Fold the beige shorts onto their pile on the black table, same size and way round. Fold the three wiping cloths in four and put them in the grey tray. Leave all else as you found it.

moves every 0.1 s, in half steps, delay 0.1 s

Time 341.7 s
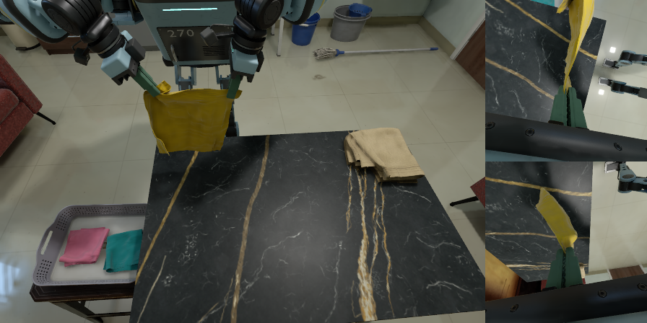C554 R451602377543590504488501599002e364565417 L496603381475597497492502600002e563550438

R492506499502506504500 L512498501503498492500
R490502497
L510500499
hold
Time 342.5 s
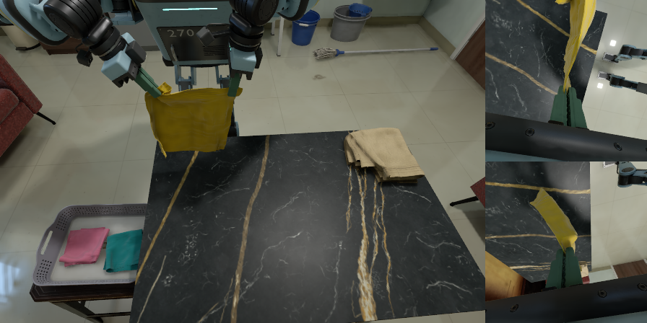C554 R451603377544590504492500600002e363566417 L496602381479598498492500600002e562549438

hold
hold
hold
hold
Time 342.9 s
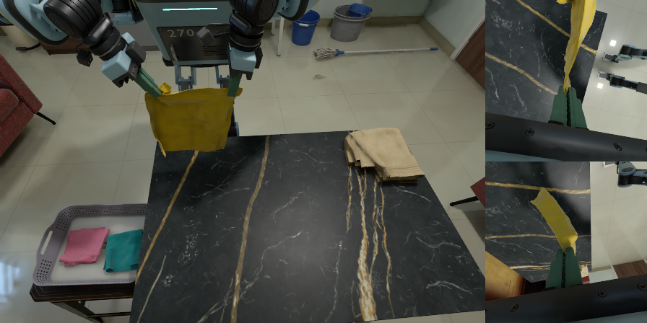C554 R451603377544590504492500600002e363566417 L496602381479598498492500600002e562549438

hold
R490500497500500502500
R490502497500500498500
R490502497501500492500
R490502497501500488500
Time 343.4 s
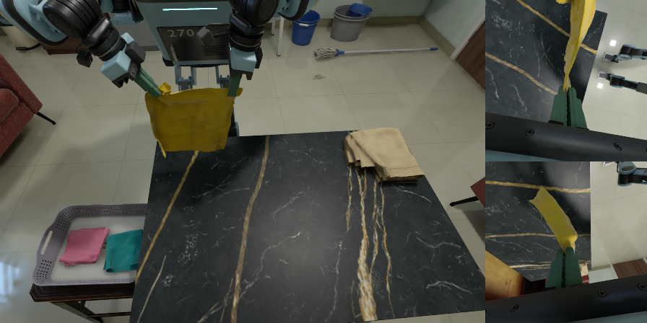C554 R451603377547588504492500600002e362567417 L496602381479598498492500600002e562549438

R490504497500500486500
R489504495502502484500
R490504497502502484500
R490502497502500484500
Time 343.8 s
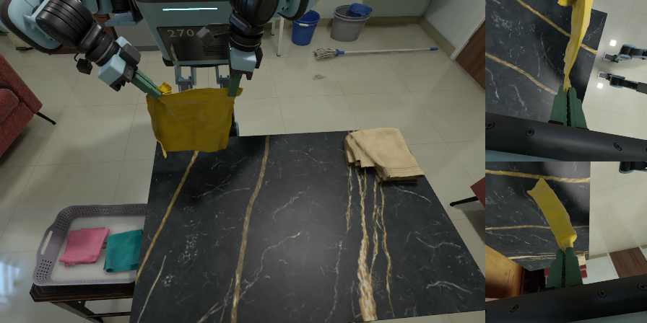C554 R451603377558581505492500600002e357572418 L496602381479598498492500600002e562549438

R489502495500500484500
R489502495500500484500
R490502497502500484500
R490502497502500484500
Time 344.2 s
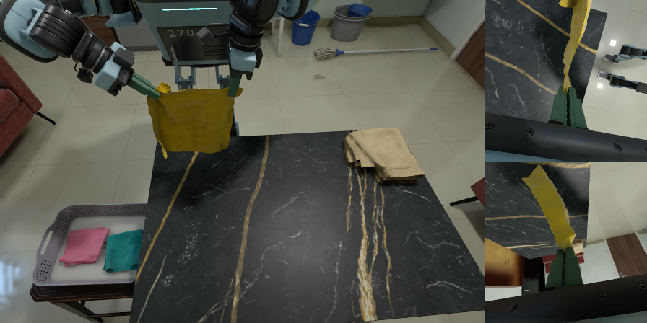C554 R452604377569572506492500600002e352578420 L496603381479598498492500600002e562549438

R489502495502500482500
R489502495500500482500
R490504497500502484500 L508502499
R487502496502502484500 L508502499502502498500
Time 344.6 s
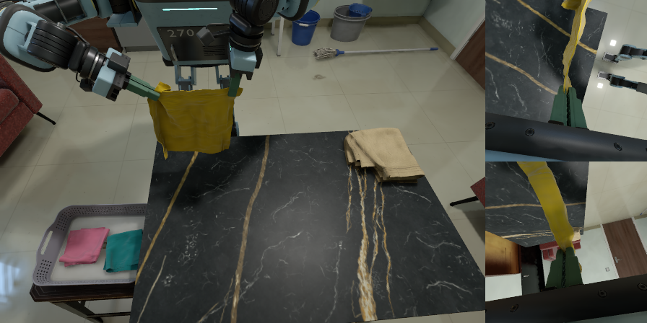C554 R452604377579561507491500600002e349584422 L496603381479598498492500600002e562549438

R487500496502500484500
R487502496500500484500
R489502495499500488500
R490502497499500494500
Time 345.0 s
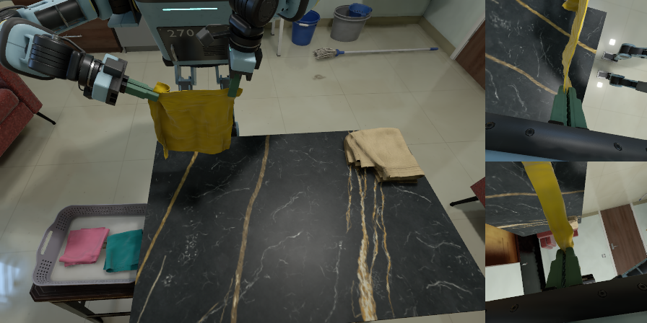C554 R451605377586550507492500600002e346590423 L496603381479598499493500600002e562549437

R490500497500502498500 L510500499
hold
R489500495
hold
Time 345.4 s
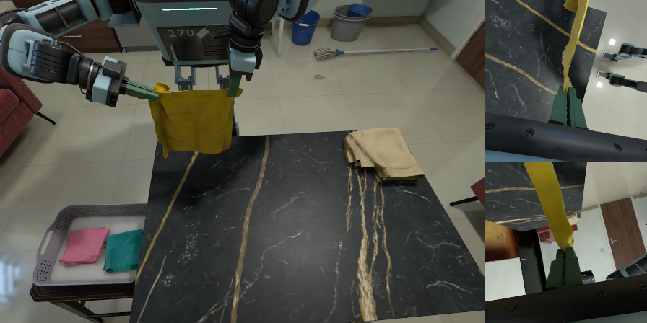C554 R451604377588548507492500600002e346590424 L496603381479598499493500600002e562549437

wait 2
R490502497500500500500 L508502499
R490506497500500496500 L508504499500498496500
R489510495501500492500 L506510499
R489512495501500488500 L506512499
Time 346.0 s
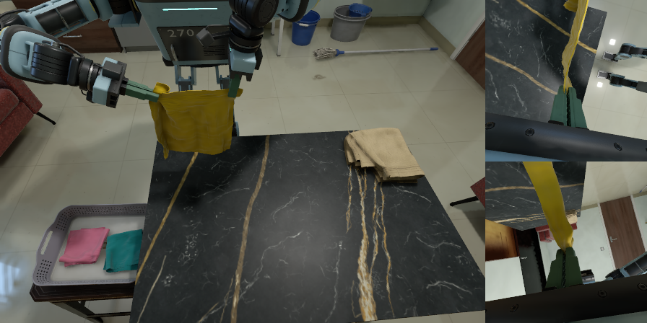C554 R452605377589545507492500600002e345593424 L496603381480598498492500600002e561549437

R489514495500500484500 L506514499
R489516495500500482500 L504514500
R489516495500500482500 L504516500
R489514495502502482500 L504516500
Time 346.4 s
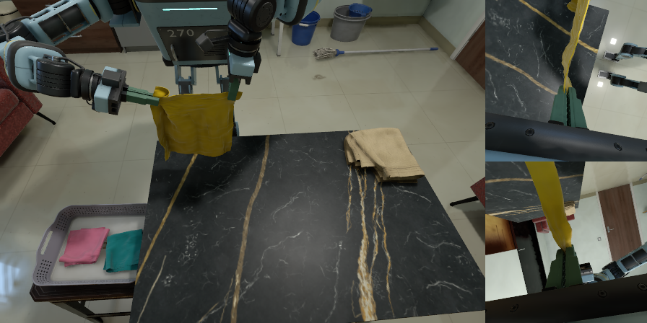C554 R451608377594533508491500600002e344600426 L496606381480598498492500600002e561550436

R492514497502502482500 L504516500
R492516497500500482500 L502516498
R491514495500500482500 L502516498
R491514495500500484500 L502514500
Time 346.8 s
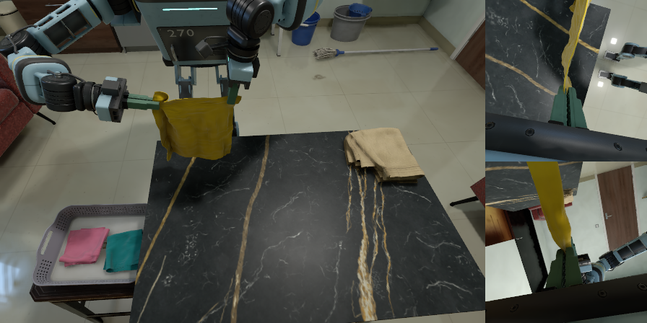C554 R451611377598520509491500600002e344608428 L495609381480598498492500600002e561552436

R492510497501500488500 L502510500
R494506497501502492500 L504506500
R494504497500502496500 L504504500
hold
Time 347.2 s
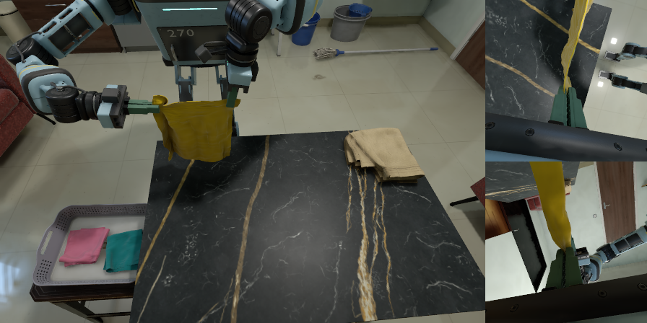C554 R451613377599512508492499600002e344612429 L495611381480598498492500600002e561552435

hold
hold
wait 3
R494500499500500500509
hold
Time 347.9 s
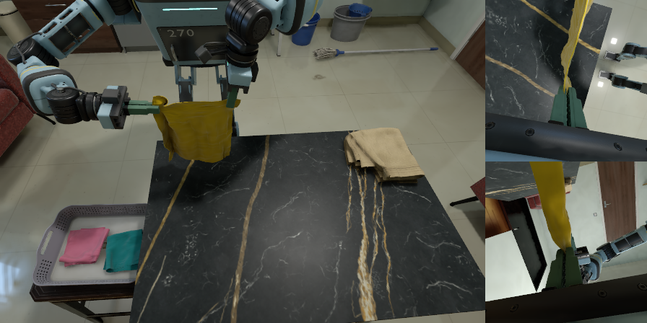C554 R451613377599511508492500600002e344612429 L495611381481598498492500600002e561552435

R496500499
hold
hold
hold
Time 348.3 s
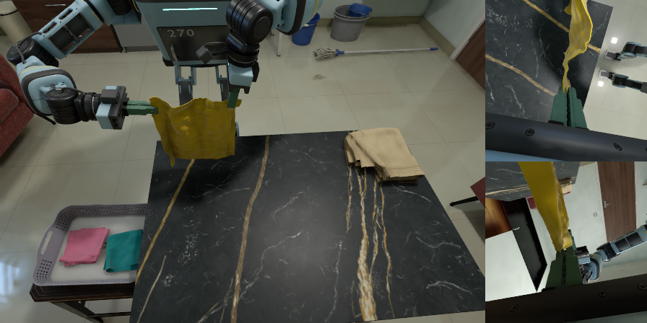C554 R450613377599511508492500600002e344612429 L496611381481598498492500600002e561552435

hold
hold
hold
hold
